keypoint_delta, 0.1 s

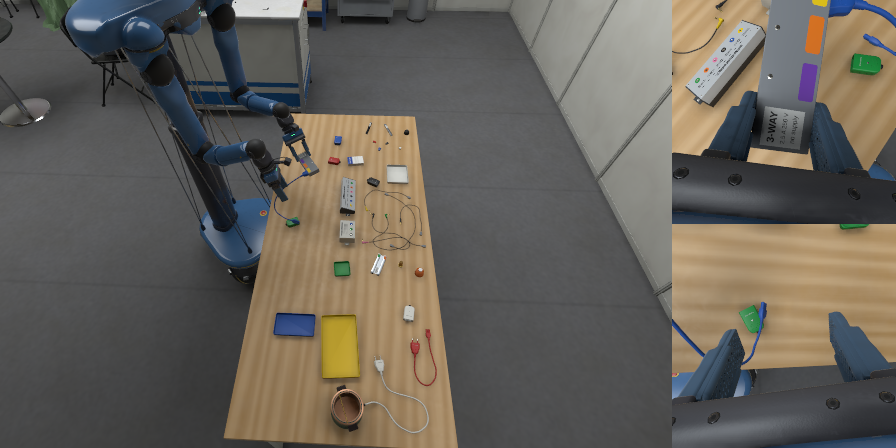R -221 1125 1012, 37 92 -13, 11 -18 -98, 80. L -161 1177 1278, 41 74 -53, -88 18 -43, 49. Base. Camera 2206, 0 80 60, 100 1 0

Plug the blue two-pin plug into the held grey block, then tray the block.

R501500501500500500500499500 L500500502509497502492500494 B498490467
